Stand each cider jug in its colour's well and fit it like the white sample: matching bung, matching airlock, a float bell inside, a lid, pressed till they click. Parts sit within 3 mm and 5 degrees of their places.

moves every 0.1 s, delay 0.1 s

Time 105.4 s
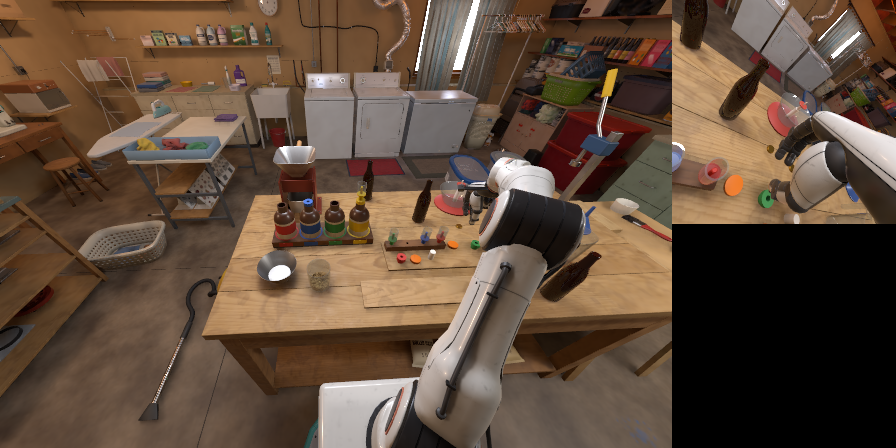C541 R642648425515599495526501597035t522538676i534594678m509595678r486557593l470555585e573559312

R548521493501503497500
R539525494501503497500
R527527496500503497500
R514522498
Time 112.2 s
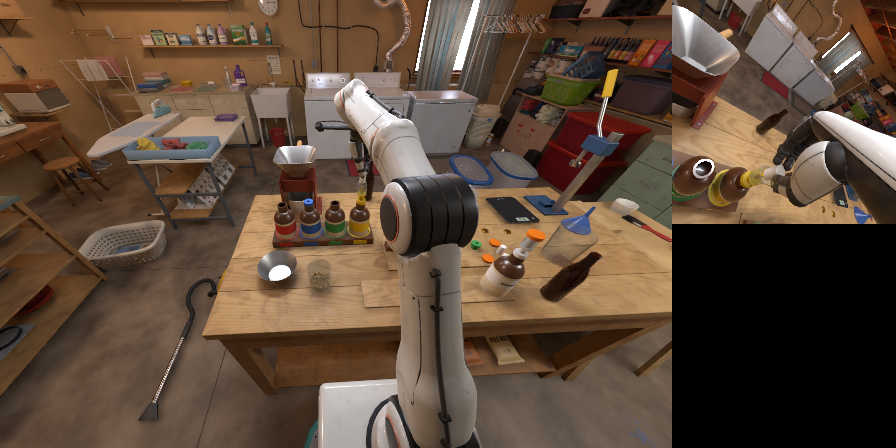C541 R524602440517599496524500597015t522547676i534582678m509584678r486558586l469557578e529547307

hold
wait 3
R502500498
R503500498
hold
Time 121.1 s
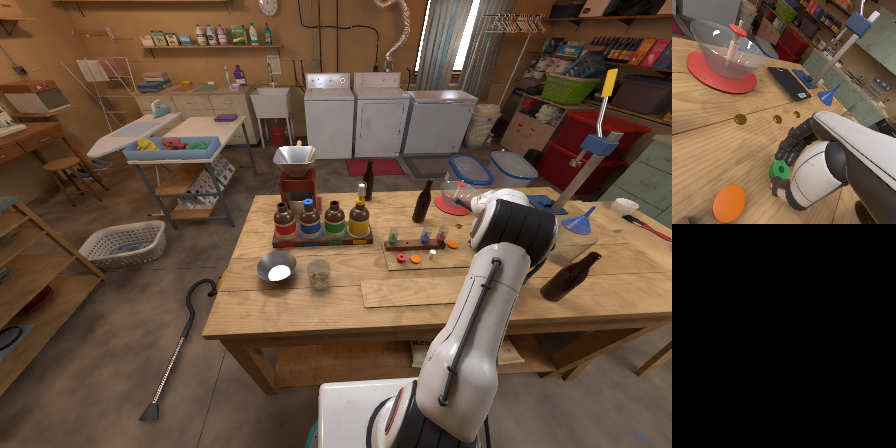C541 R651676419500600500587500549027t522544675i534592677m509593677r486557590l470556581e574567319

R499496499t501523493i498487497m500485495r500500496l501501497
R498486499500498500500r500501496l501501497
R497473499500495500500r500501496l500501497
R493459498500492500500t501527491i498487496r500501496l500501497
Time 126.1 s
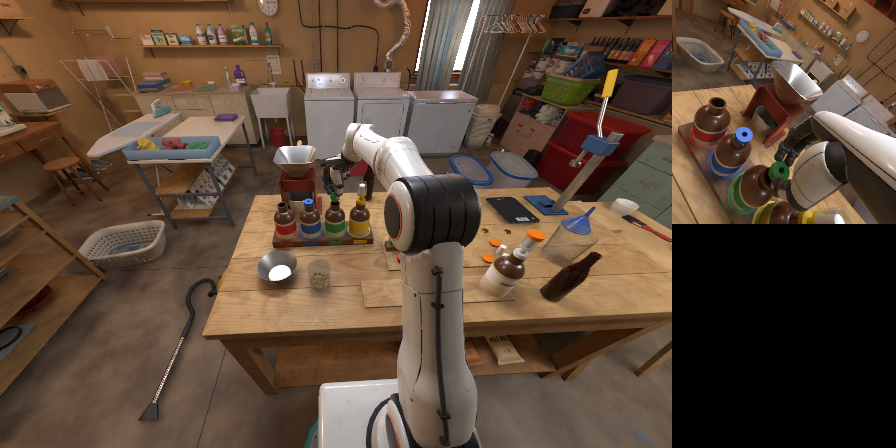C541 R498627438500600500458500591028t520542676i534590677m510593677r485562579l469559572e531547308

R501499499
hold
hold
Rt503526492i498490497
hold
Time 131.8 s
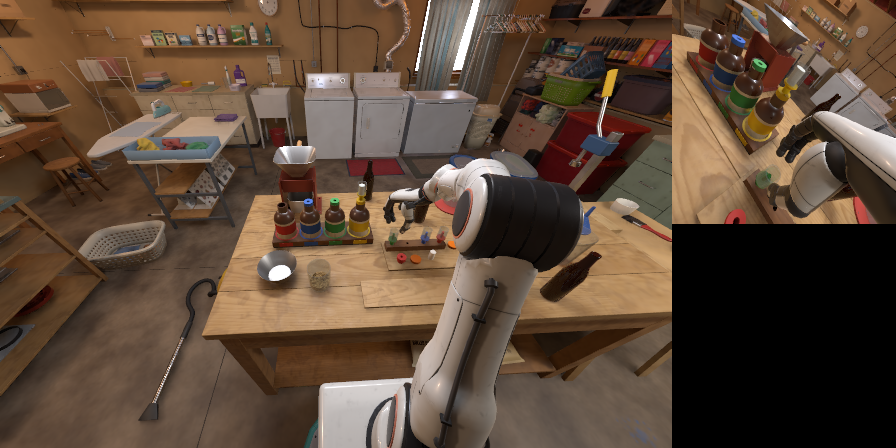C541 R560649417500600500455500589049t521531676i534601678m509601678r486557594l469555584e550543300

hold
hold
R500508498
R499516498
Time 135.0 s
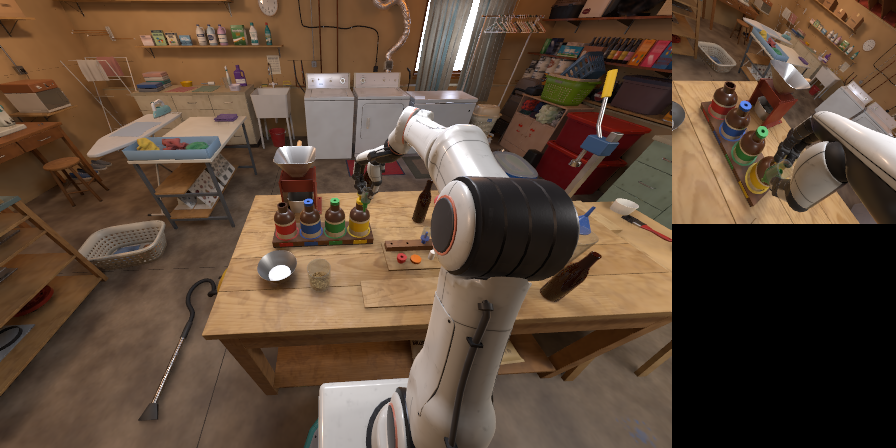C541 R522611423500600499449501586026t522542676i534587677m509591678r486561580l469560572e539539294

R458480522t502533488
R460481525501499501500i497486495
R463485525501498501500t502535487i497485495m499479491
R470496521t502537486i497484494m498478490
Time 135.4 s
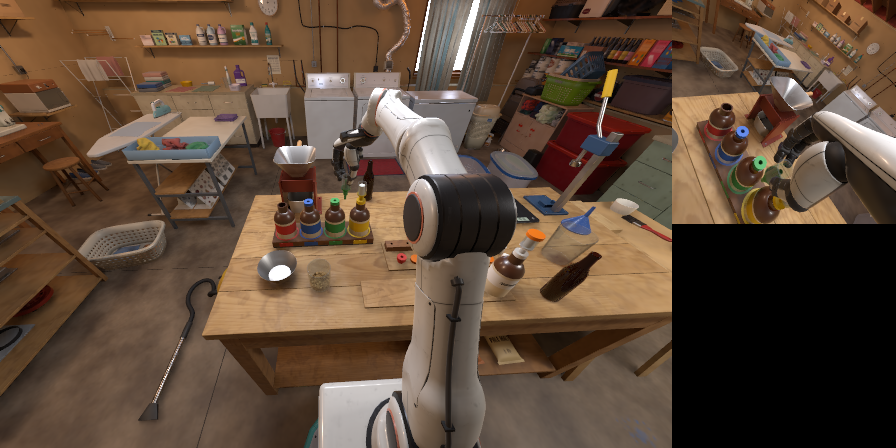C541 R504604434500600499447501585026t522542676i534587677m509591678r486561580l469560572e534545306

R479507515
R490512507
R498510501
R501507499
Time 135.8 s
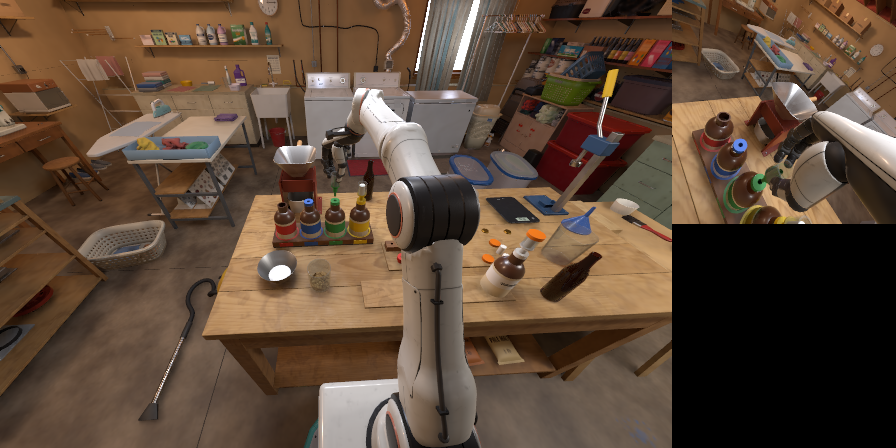C541 R498608438500600499447501584025t522542676i534587677m508591678r486561580l469560572e532548310

R502504499
R501501499501500500500
hold
hold
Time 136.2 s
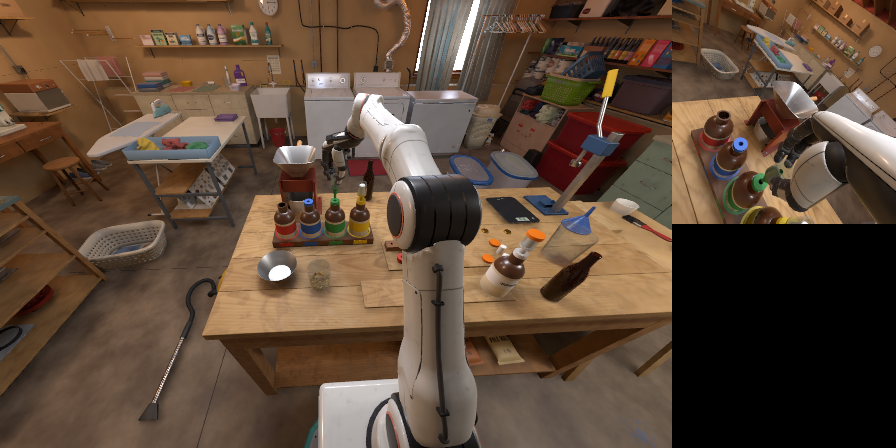C541 R498609438500600500447500584025t522542676i534587677m508591678r486561580l469560572e532548310

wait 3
R502499499
hold
R502499499
hold
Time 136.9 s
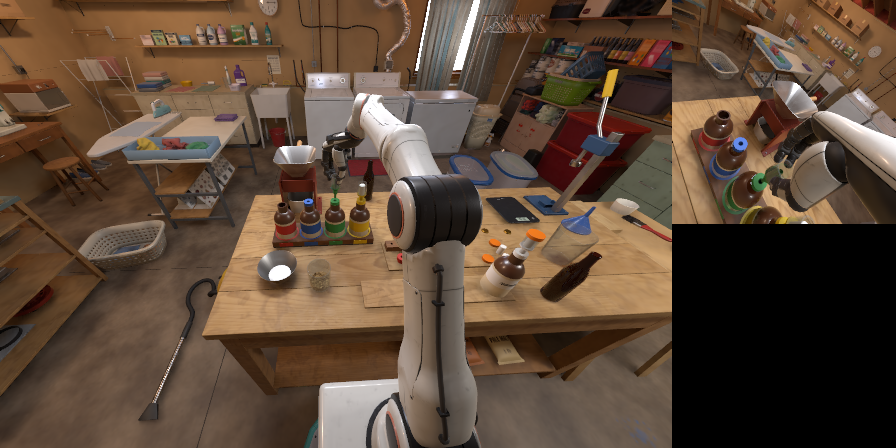C541 R498609438500600500446500584025t522542676i534587677m508591678r486561580l469560572e532548310

Rt501536487
hold
hold
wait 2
R499502499500500499500
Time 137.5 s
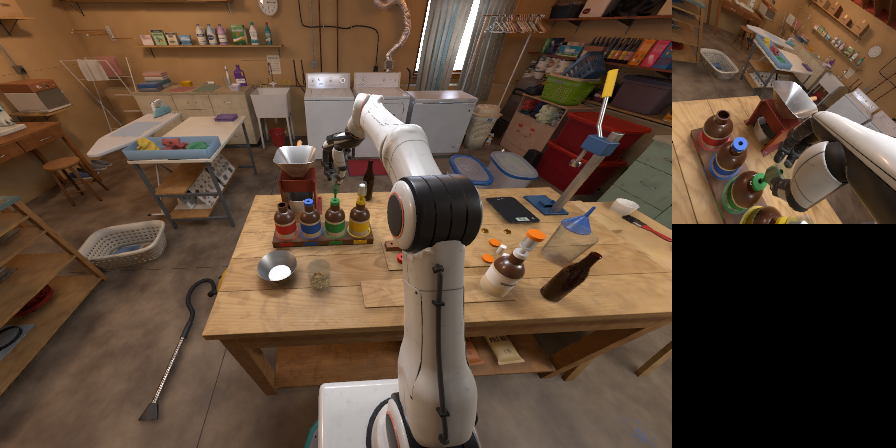C541 R499609438500600500447500584025t521542676i534587677m508591678r486561580l469560572e532548310

R497506500500500497500
R497510499
R499510499
R501510499
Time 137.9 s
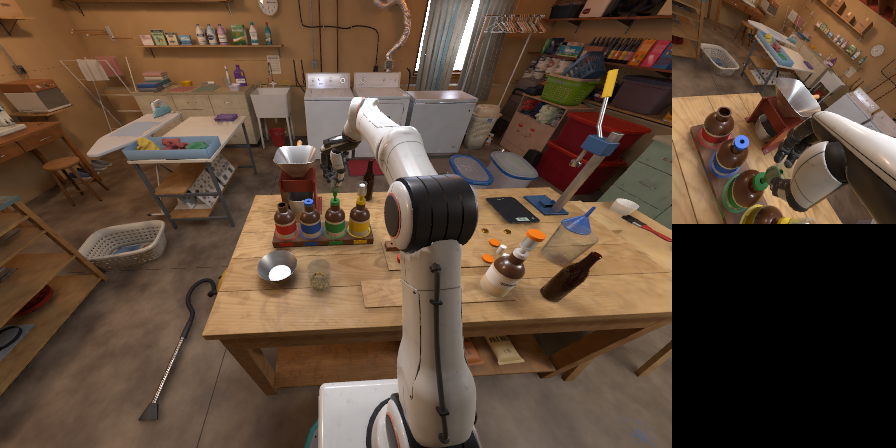C541 R498613438503600499446502584025t521542676i534586677m508591678r486561580l469560572e531548310

R501510499
R501511498m500477490
R501510499
R501509498
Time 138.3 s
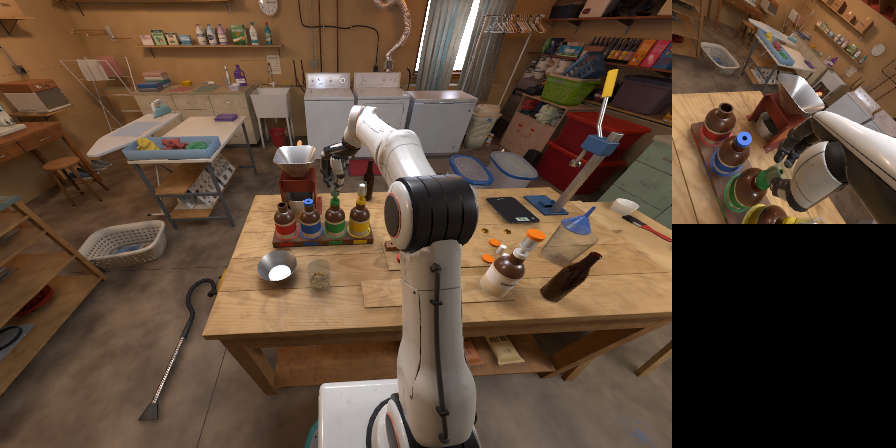C541 R498618438503600500446502584025t521542676i534586677m508591678r486561580l469560572e531548310

R502509498
R502511498
R501513498
R501513498
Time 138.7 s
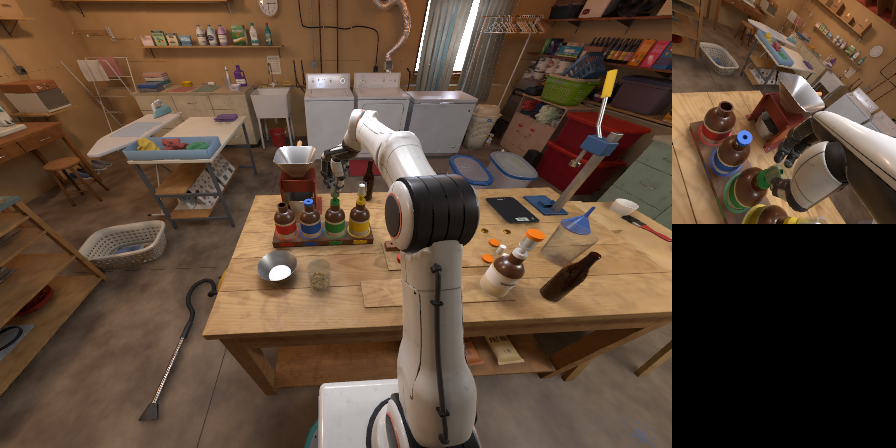C541 R498619439502600501447500585025t521542676i534586677m508591678r486561580l469560572e531548310

Rt504537486i497484494m500479491
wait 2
R501506498t502519494i498492497m499489496
R500500499t499500500i500499500m499500500
R500498499t500499500i500501500
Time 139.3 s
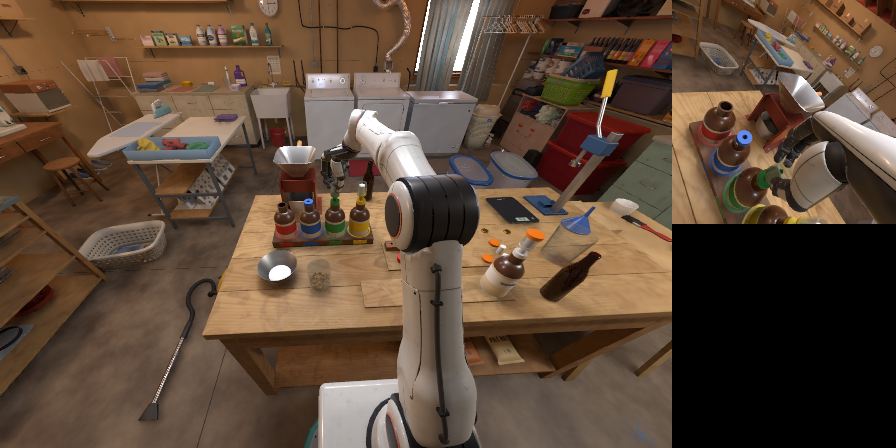C541 R498619439503600500447501585026t522542676i534587677m509592678r486561580l469560572e531549310

R501496498t500499500i500501500m500501500
R501495498t500499500i500502500m500501500
R501492498i499500500
R501480498t500494500i500507500m500506499r500499502l500499502
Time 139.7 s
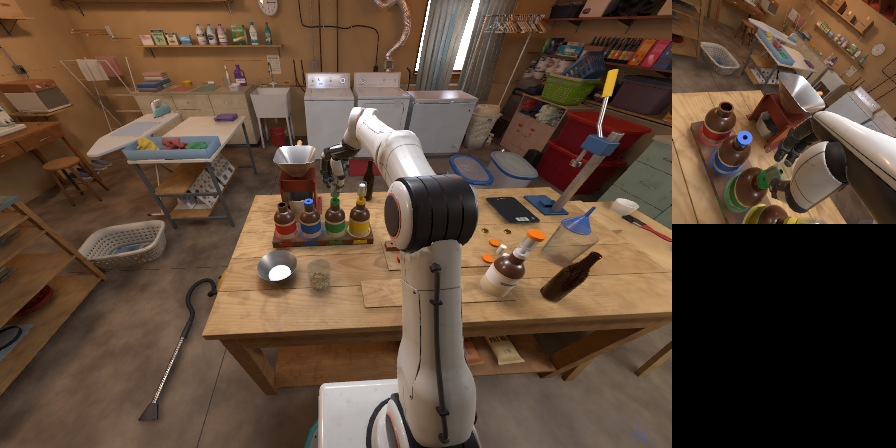C541 R498617438503600500446502584031t521540676i534590677m508594679r486561580l469560572e531548310

R503469497500499500500t500491500i499513500m501510499r500496505l501497504
R508466492500498500500i500513500r500496506l501497508
R515473485500497500500t500496501i500506501m500503500r500498508l500499505
R525489475500496501500l500500503
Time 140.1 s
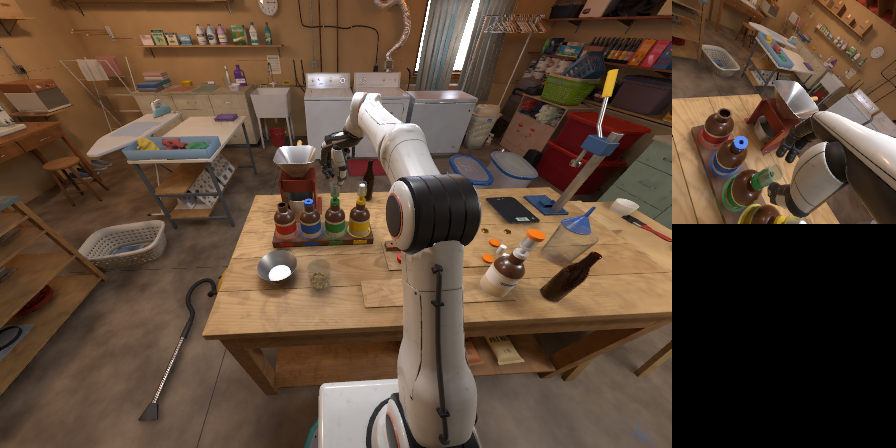C541 R500606436503600500445501583051t521531676i534603677m509604678r486557586l469556579e533546307

R533506468499495501500i500499500r500500503l501500502
R537518466499495501500m500499500r500500503l501500502
R539523467499495500500r500500503l500500502
R541525467499495500500r500500503l500500502
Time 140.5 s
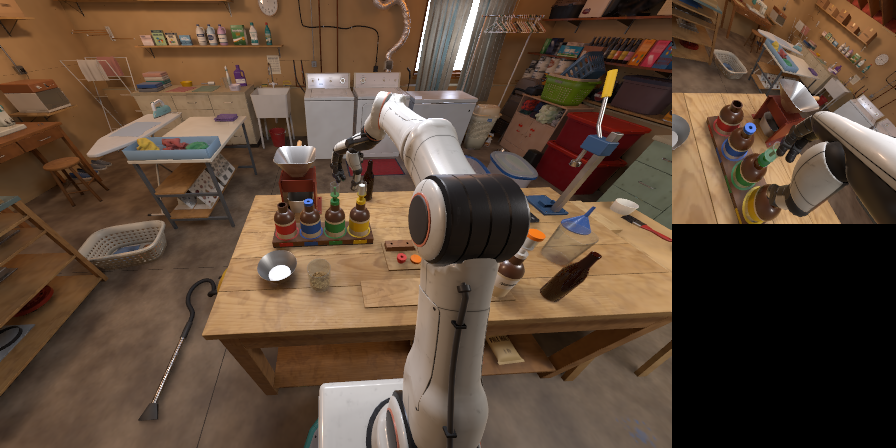C541 R513609424501600501439500579051t521530677i534602678m509602678r486557591l469557581e538540295

R541525470499495500500l500500502
R543526472499495500500l501499502
R544525474499495500500
R547525476498495500500
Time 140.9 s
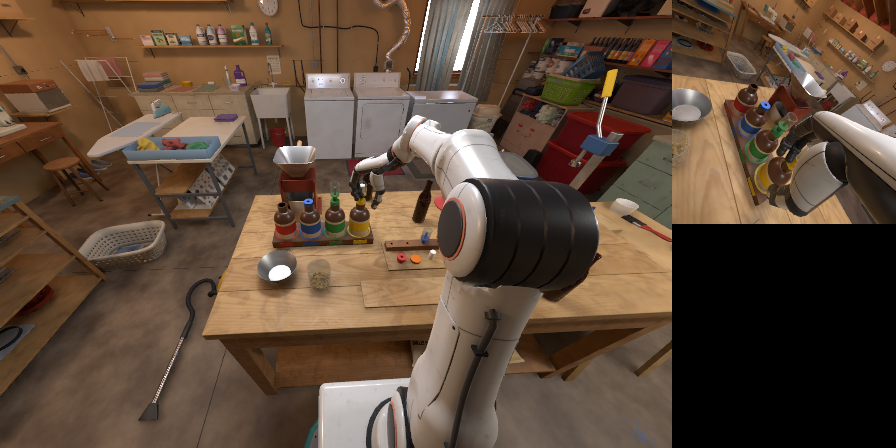C541 R531620411501600501433500574051t521530677i534602678m509602678r486557594l470556584e542537288

R548525480498495500500
R547528483498495500500
R545531486499495499500
R540537488499495499500
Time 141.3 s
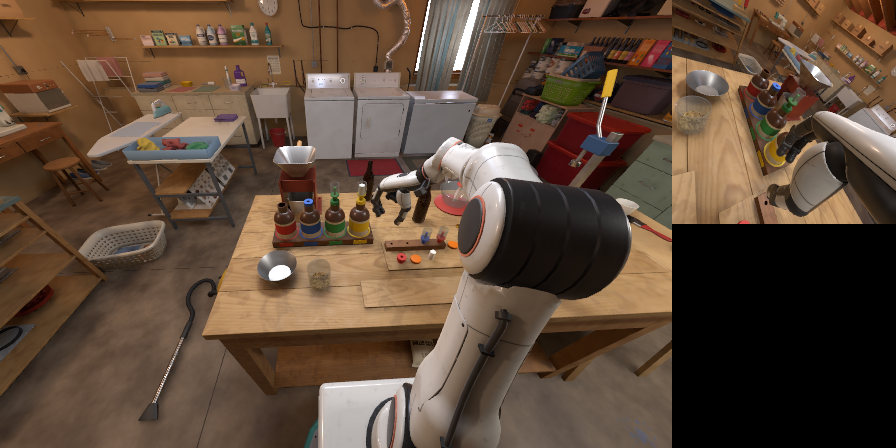C541 R551631403500600501428499569051t521530677i534602678m509602678r486557594l470556584e548539290

R534543490499495500500
R526548493499495500500
R519550495499495499500
R511548496500496499500
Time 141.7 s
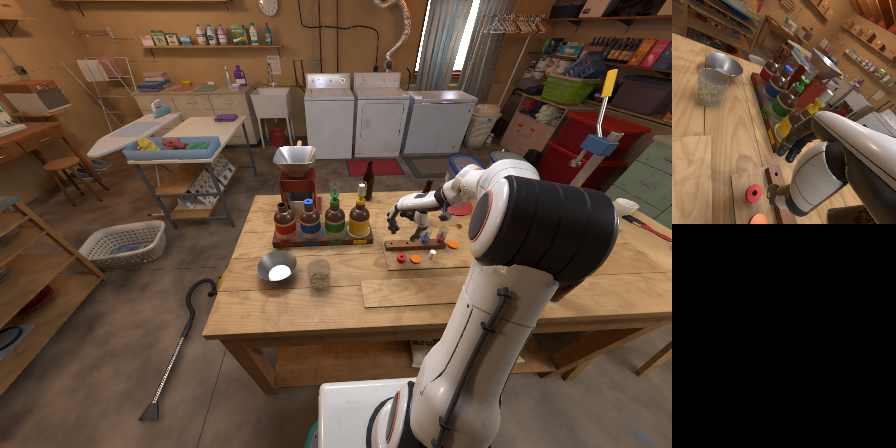C541 R565651400499600500422500563051t521530677i534602678m509602678r486557594l470556584e555544299

R505541497500497500500
R502529498
R500517499
R500508499
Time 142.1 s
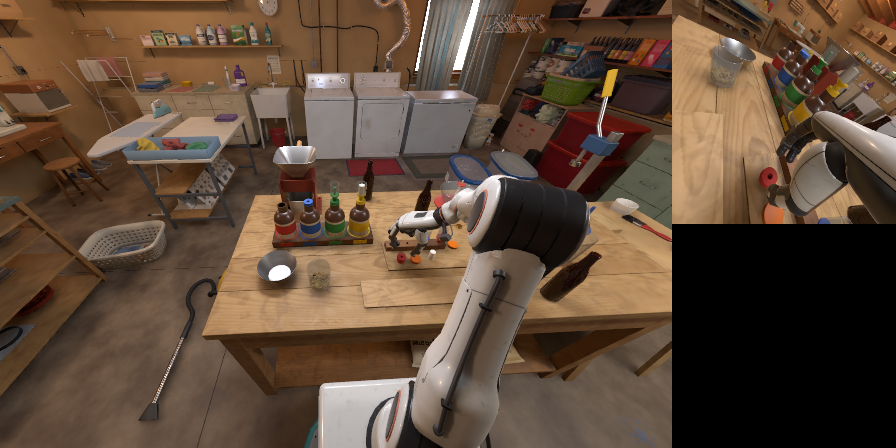C541 R567667399499600499420500560051t521530677i534602678m509602678r486557594l470556584e559548305

R500503499
hold
hold
hold
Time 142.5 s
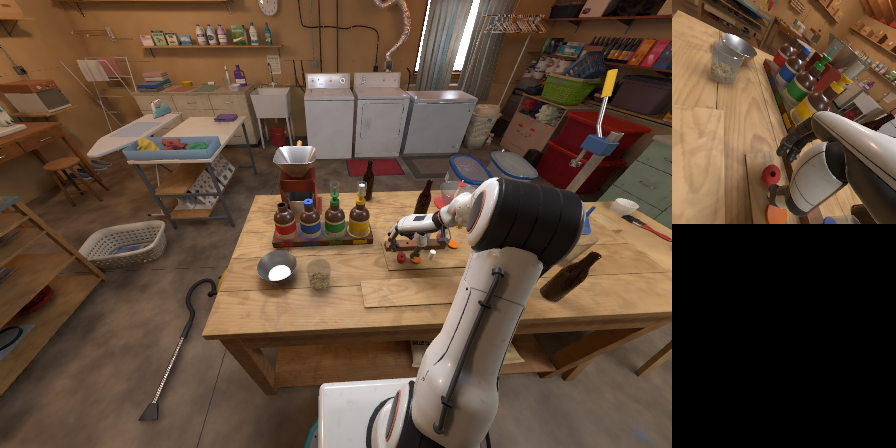C541 R567669399499600500420500560051t521530677i534602678m509602678r486557594l470556584e559548305

hold
R499499499
R498499499
hold
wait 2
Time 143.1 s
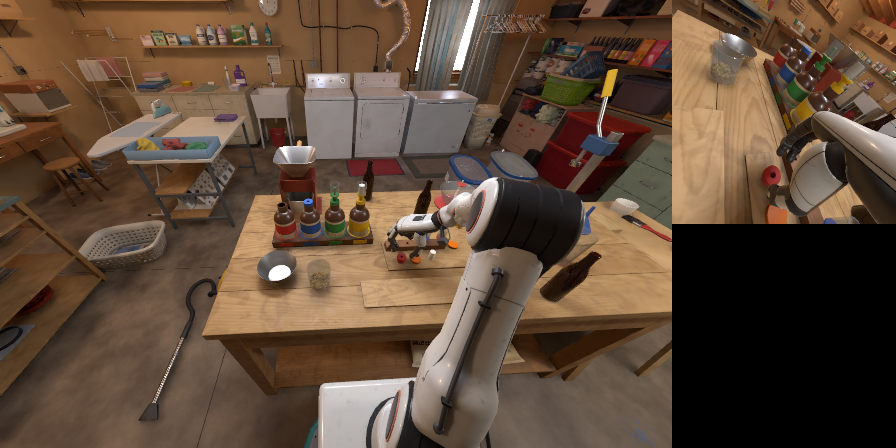C541 R567669399500600500420500560051t521530677i534602678m509602678r486557594l470556584e559548305

R500506498
R500513497
R500517498
R499515499t500504499i500498500m500498500
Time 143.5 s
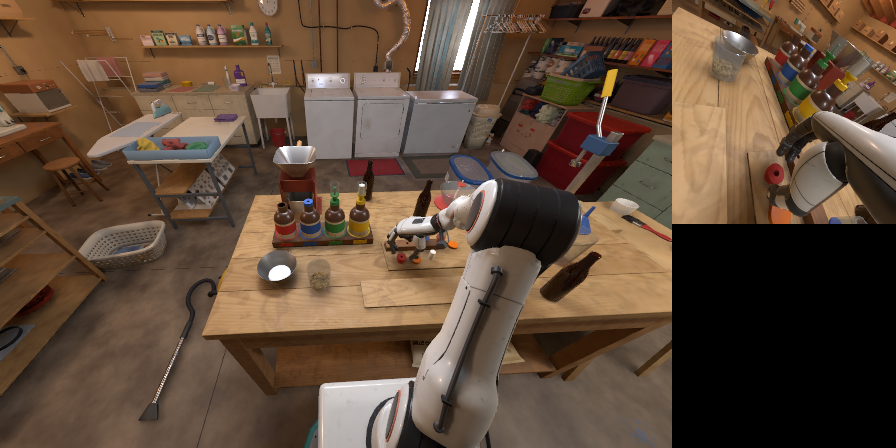C541 R567673399499600499420500560051t521530677i534602678m509602678r486557594l470556584e560549307

R499510499t500509499i500493500m500492500
R500504498t500512500i500489500m500489500
R500500499t500510500i500489500m500488500
R500499499t500508500i500495500m500495500
